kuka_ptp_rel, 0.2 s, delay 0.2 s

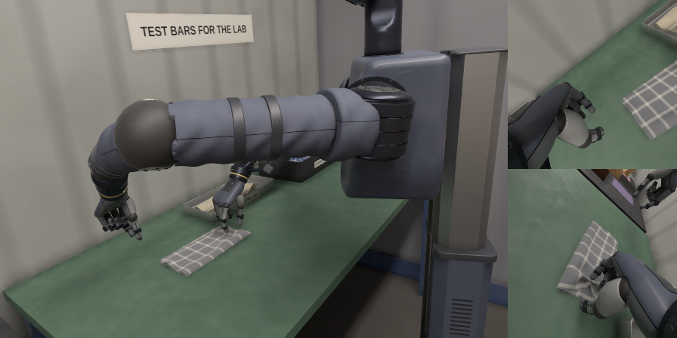R joints 56 52 -81 108 73 -41 -13, 469 -129 26, 1 2 -100, 43 90 2, 25, tips 15 19 125, 15 75 125, 6 43 74, -10 40 66, -22 39 59. L joints 98 35 -115 80 104 -43 13, 619 138 133, -24 -6 -97, -85 50 18, 16, tips 15 -25 124, 15 -69 125, 6 -43 74, -10 -40 66, -22 -39 59. Torso joints 725. Base. Camera 83 809 530, 29 -90 -31, -96 -28 -9

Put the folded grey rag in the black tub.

R: PTP_REL {A1 0.77, A2 1.21, A3 0.60, A4 1.46, A5 0.94, A6 -1.00, A7 0.11}
R: GRIP(25.7)
R: SET_thumb({thumb_x 0.1, thumb_y -2.4, thumb_z 0.0})
R: SET_index({index_x 0.2, index_y 1.9, index_z -0.1})
L: PTP_REL {A1 -0.02, A2 -0.01, A3 0.01, A4 -0.05, A5 0.02, A6 -0.01, A7 -0.04}
L: GRIP(15.7)
